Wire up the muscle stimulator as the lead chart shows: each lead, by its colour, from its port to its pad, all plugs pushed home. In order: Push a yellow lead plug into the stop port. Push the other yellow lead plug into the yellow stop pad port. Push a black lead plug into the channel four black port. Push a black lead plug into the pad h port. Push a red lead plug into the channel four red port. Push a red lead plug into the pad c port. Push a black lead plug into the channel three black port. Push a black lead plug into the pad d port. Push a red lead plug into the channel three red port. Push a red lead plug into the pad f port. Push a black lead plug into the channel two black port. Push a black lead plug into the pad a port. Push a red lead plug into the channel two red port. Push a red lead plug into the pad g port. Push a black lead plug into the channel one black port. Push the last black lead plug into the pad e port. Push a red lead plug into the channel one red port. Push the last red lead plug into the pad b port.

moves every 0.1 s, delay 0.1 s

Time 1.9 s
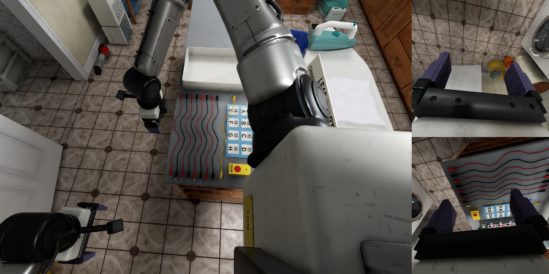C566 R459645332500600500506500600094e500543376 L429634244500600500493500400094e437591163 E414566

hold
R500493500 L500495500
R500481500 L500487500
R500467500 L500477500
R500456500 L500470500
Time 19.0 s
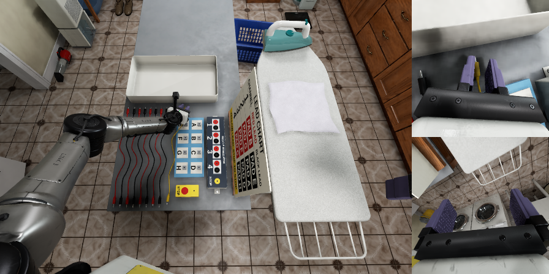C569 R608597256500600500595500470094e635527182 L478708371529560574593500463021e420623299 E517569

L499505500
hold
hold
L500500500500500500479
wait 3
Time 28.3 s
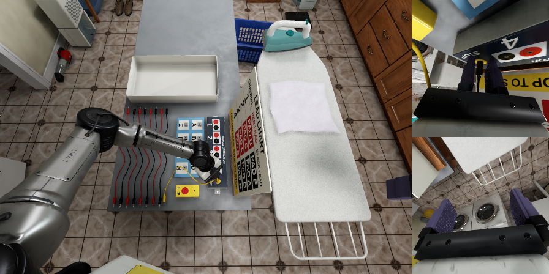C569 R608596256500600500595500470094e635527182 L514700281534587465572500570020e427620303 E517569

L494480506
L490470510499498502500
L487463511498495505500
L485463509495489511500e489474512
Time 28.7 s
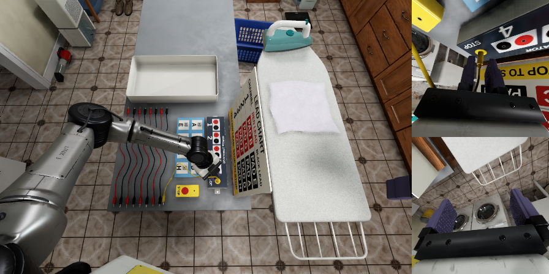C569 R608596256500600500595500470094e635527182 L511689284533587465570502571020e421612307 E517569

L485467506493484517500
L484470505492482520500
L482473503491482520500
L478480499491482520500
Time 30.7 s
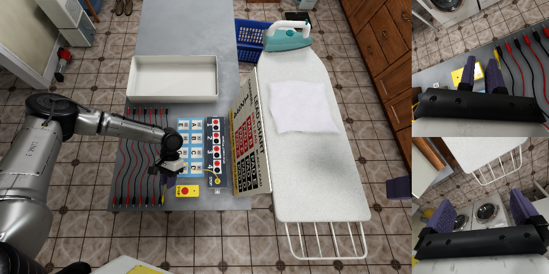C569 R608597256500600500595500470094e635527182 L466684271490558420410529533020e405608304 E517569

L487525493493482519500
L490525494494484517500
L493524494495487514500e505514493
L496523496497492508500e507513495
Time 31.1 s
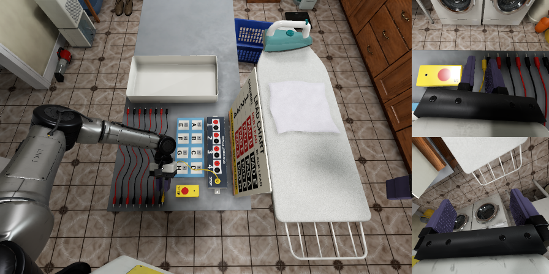C569 R608597256500600500595500470094e635527182 L460694268497547412400505506020e406615300 E517569

L498520497e507512495
L499515499500499500500e505509496
L500509500
L500504500
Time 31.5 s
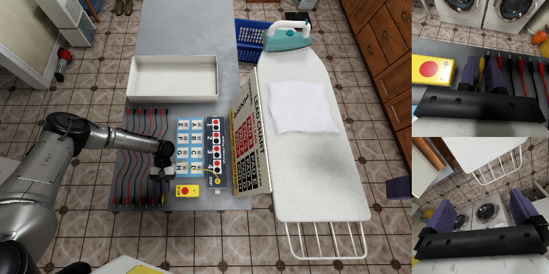C569 R608597256500600500595500470094e635527182 L460702267499545411400500501020e408619298 E517569

hold
hold
hold
L498506502500500500497
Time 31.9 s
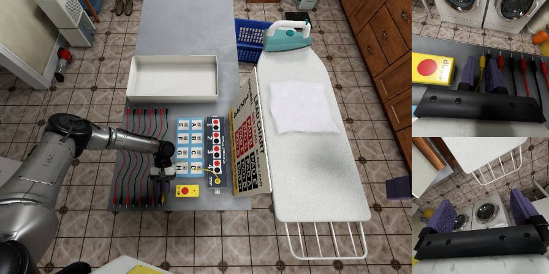C569 R608597256500600500595500470094e635527182 L460703267499545411400500501020e408619298 E517569

L498512504
L499513503
L500511502
L499506500
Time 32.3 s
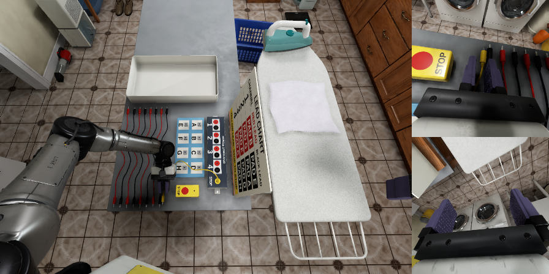C569 R608597256500600500595500470094e635527182 L459708269499545411400500501017e411622297 E517569

L499502497
L498501494
L498500492
L497500492
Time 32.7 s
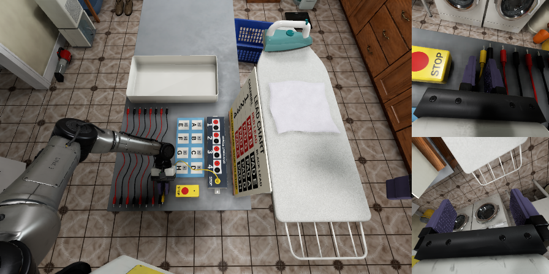C569 R608597256500600500595500470094e635527182 L458708266499545411400500501017e410623296 E517569

L497500493
L498500493
L499500493
L500500493
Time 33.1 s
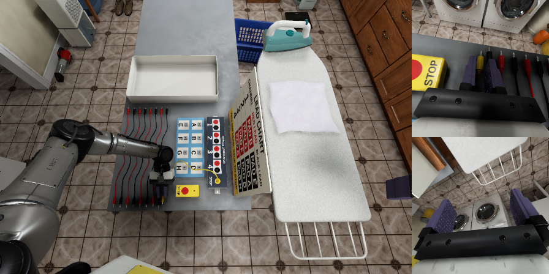C569 R608597256500600500595500470094e635527182 L457708263499545411400500501017e408623295 E517569

L500500493
hold
L500500499
hold
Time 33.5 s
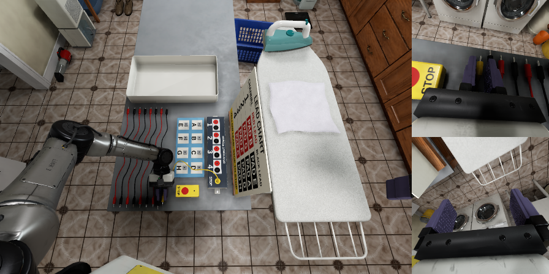C569 R608597256500600500595500470094e635527182 L457708261499545411400500501017e408623295 E517569

hold
hold
L500501499
L500502499500501500483
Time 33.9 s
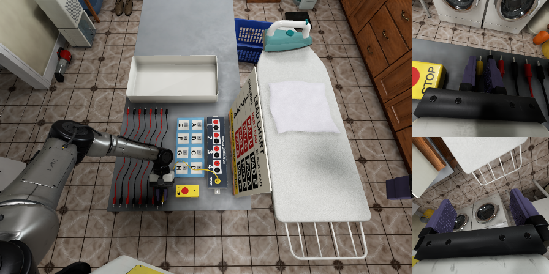C569 R608597256500600500595500470094e635527182 L458708261499545411400500501017e408623295 E517569

hold
L500500500500500500500
hold
hold
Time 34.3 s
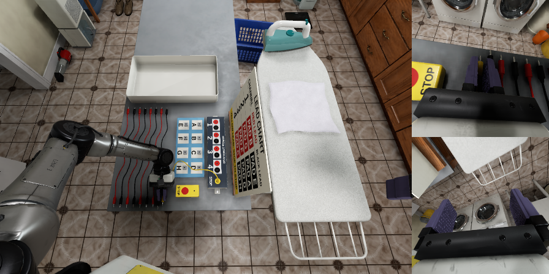C569 R608597256500600500595500470094e635527182 L457709261499545411400500501011e408623295 E517569

hold
hold
hold
L500492500500502498500e499494504
L501483500500504495500e495489507
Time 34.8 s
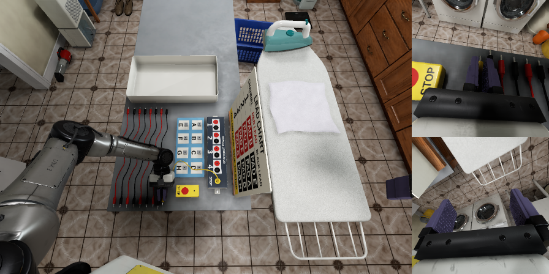C569 R608597256500600500595500470094e635527182 L457708261499545411400500502010e408622296 E517569

L501478501499508489500e493488507
L501476501499512484500
L504474501500515480500
L505474502501516477500
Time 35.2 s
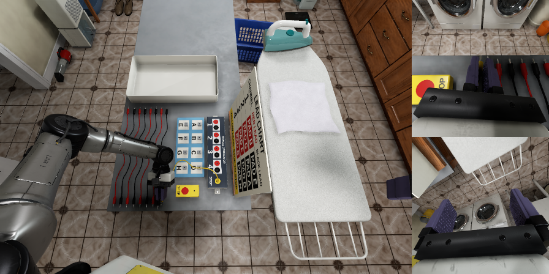C569 R608596256500600500595500470094e635527182 L458698261495546411403520516010e405617298 E517569

L506475503501516476500
L506477503502516476500
L508479503504515476500
L509480503505515476500e495488504
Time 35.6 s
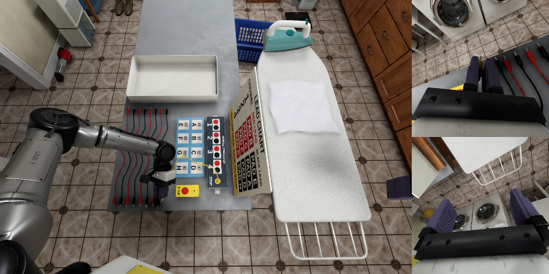C569 R608596256500600500595500470094e635527182 L461687262491552415424551539010e401612300 E517569

L510481503505514476500e495488504
L512482504506513476500
L513484503508514477500
L515486504509514477500
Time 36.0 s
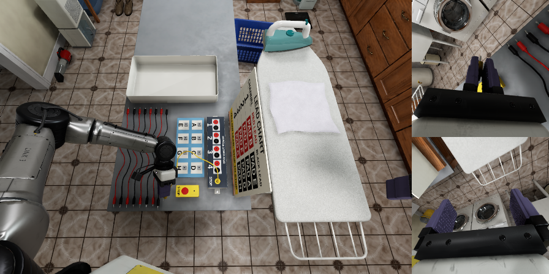C569 R608597256500600500595500470094e635527182 L466679264494562422458569558010e399607301 E517569

L517488505509513477500
L519489505510513477500
L521492505511513477500
L523496506512514478500
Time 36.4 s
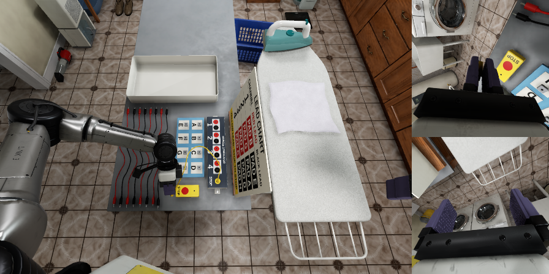C569 R608597256500600500595500470094e635527182 L474674266503574433497567574010e398605302 E517569

L524502506513514479500e508501504
L524508506513514479500e509503503
L520515506514515480500
L516522505515515480500
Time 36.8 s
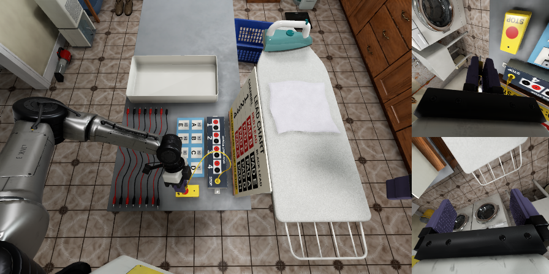C569 R608596256500600500595500470094e635527182 L484676269515583446533547582010e402607303 E517569

L512526504515515481500
L508528503516515483500
L506527503515514486500
L504524502512512488500
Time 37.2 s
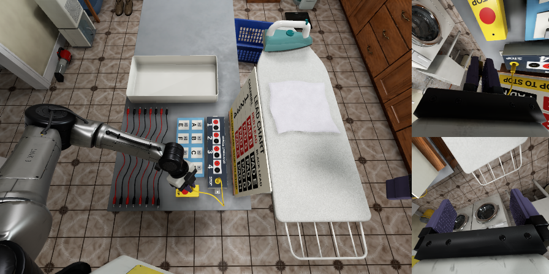C569 R608597256500600500595500470094e635527182 L489688270528588461562515577010e403613300 E517569

L502521502508508492500
L500518501504504496500
L500514500
L500509500501500500500
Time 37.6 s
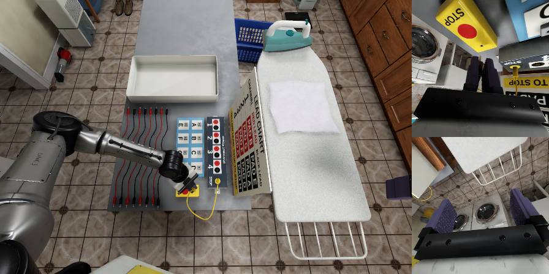C569 R608597256500600500595500470094e635527182 L490697271533588467570500571010e404617298 E517569

L500504500
hold
hold
hold
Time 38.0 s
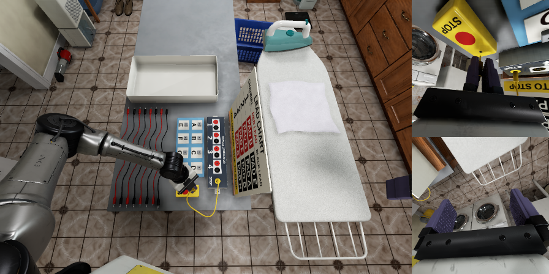C569 R608597256500600500595500470094e635527182 L490698271533589467570500571010e404617298 E517569

hold
hold
hold
hold
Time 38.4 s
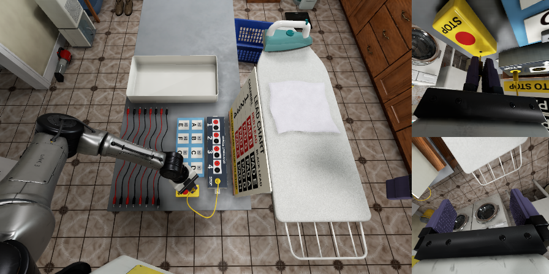C569 R608597256500600500595500470094e635527182 L490698271533589467570500571010e404617298 E517569

L499502501
L497504501
L498505500
L499505500
L500506500
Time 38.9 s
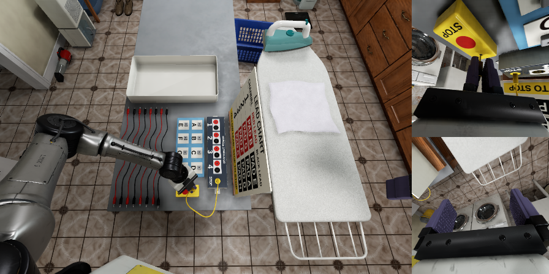C569 R608597256500600500595500470094e635527182 L489700271533589467570500571010e404618297 E517569

L500508500
L500511500
L500512500
L500509500
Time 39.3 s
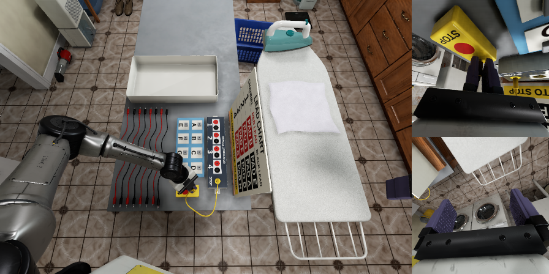C569 R608597256500600500595500470094e635527182 L489703271533588467570500571010e405619297 E517569

hold
L499502500
L499500500
L499499501
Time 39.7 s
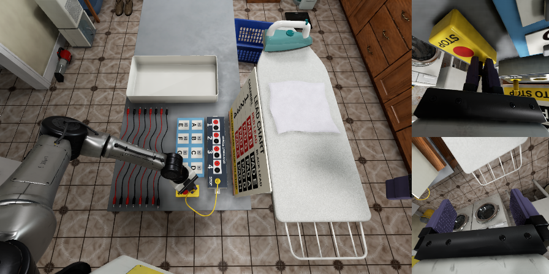C569 R608597256500600500595500470094e635527182 L489704271533588467570500571010e405620297 E517569

hold
hold
L499499501500500500514
L499499501500500500511
hold
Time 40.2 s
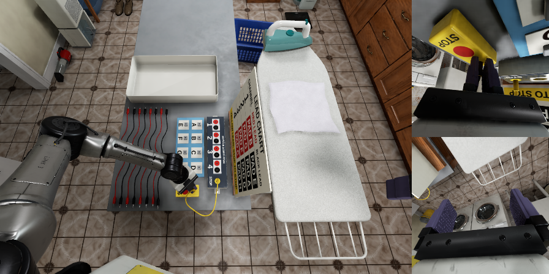C569 R608597256500600500595500470094e635527182 L489704271533588467570500571012e405619297 E517569

hold
hold
hold
L499495501
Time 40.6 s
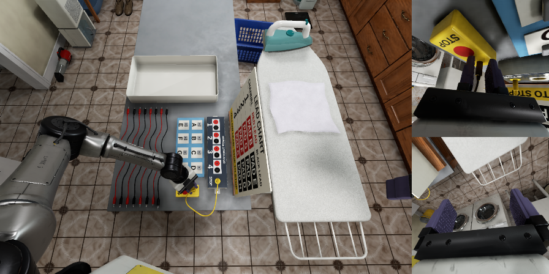C569 R608597256500600500595500470094e635527182 L489703271533588467570500571021e405619297 E517569

L496485504
L491473509501501501500e489480509
L488463513502503502500
L486457519505507505500
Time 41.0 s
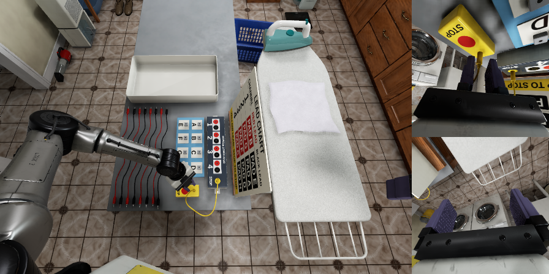C569 R608597256500600500595500470094e635527182 L486692275531589468572500570021e400611300 E517569

L484454524510513508500
L482459532513516510500
L481469541516518510500
L481481547518518509500
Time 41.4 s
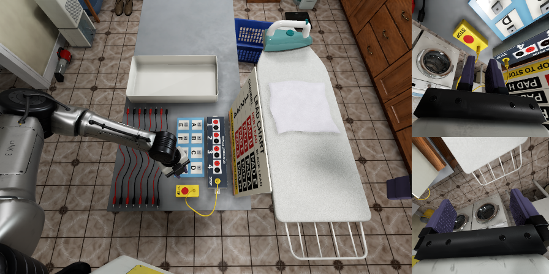C569 R608596256500600500595500470094e635527182 L478674289513597482585498552021e398596306 E517569

L482492549519517509500
L483499551520516508500
L484504551522516506500e501487504
L485507550524515505500e501493502
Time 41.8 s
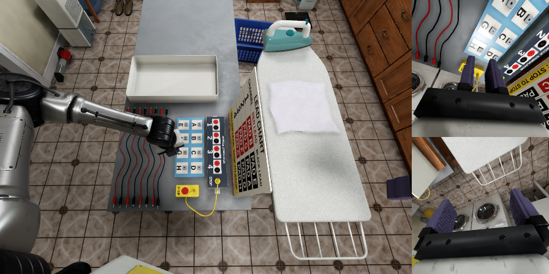C569 R608596256500600500595500470094e635527182 L470673311501599511596496528021e398588308 E517569

L486508549525513505500
L485511548525511504500
L485513547525509503500
L485515545526507503500
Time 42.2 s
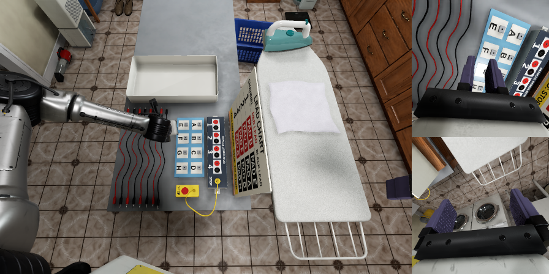C569 R608597256500600500595500470094e635527182 L464677333500589546599495509021e397590307 E517569

L486518544527506503500
L485522543527505503500
L485527541526503503500
L487530536524501502500
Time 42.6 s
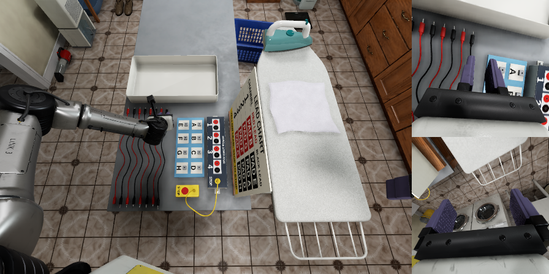C569 R608597256500600500595500470094e635527182 L457687352500564577600498501021e399601305 E517569

L491531527520500502500e523533495
L494529518514500502500
L497525511507500501500
L498520505
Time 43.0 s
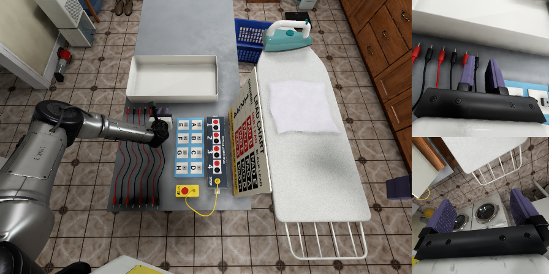C569 R608596256500600500595500470094e635527182 L454699361499546589600500501021e408613302 E517569

L499513501
L500507500
L500503500
hold
